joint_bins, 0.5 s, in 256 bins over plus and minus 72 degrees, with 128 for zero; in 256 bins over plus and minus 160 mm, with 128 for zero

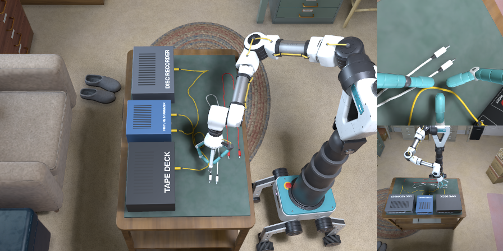R joints 63 35 -87 104 68 -62 53, 559 1 48, 9 36 -93, 95 24 19, 21, tips 0 -17 167, 15 9 167, -15 9 168. Torso joints 435. Base. Camera 778 775 1785, -7 -50 -86, -99 11 2

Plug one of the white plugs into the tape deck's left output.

125 118 123 117 123 134 129 32 128 128 128 128 128 128 128 128 128 127 128 128 128
